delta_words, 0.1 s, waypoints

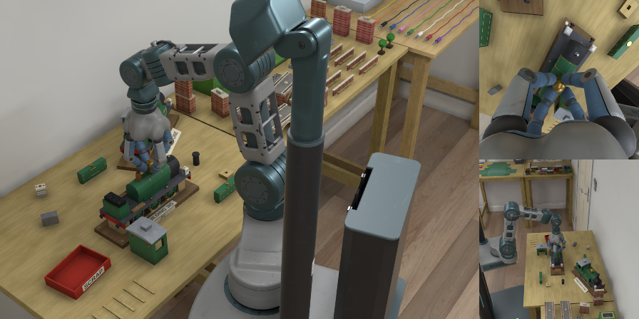R -227 981 1285, 0 100 0, 61 0 -79, 21, tips 0 -20 156, 20 0 157, 0 20 157, -20 0 157. Base. Camera 1121, 0 60 80, 100 1 0

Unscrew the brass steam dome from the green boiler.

R up 2 tipaway 0 close 15t500508497i487500493m500486493r513500494 B500500500
